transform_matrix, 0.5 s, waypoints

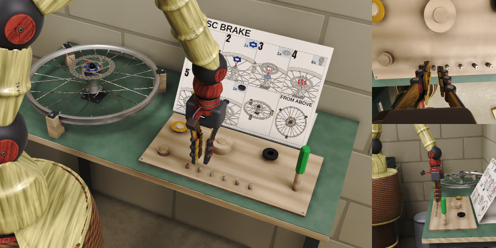R 377 -376 56, 0 0 -100, -32 -95 0, 15. Base. Camera -619 -385 969, 78 4 -63, 9 -99 4
matrix: 0.948 -0.319 0.001 0.377 -0.319 -0.948 0.001 -0.376 0.001 -0.001 -1.000 0.056; gripper: 0.015
base: 0.000 0.000 0.000

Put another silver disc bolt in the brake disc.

matrix: 0.948 -0.319 0.001 0.378 -0.319 -0.948 0.001 -0.376 0.001 -0.002 -1.000 0.032
